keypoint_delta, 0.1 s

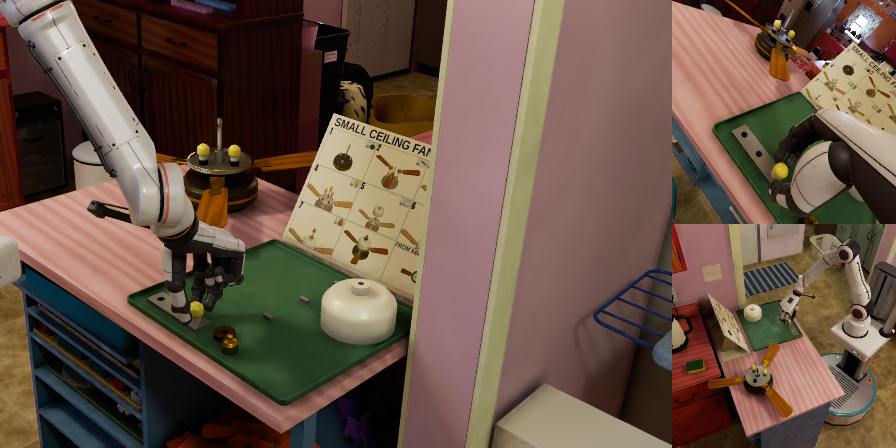R -194 722 1199, 0 100 0, 38 0 93, 34, tips 21 39 176, 34 94 178, 9 94 178, -14 57 93, -30 55 85. Base. Camera 765, 2 42 91, 100 -6 0

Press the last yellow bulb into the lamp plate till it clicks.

R500500500502500505499500496t500501500i500499500m500499500r500500500l500500500
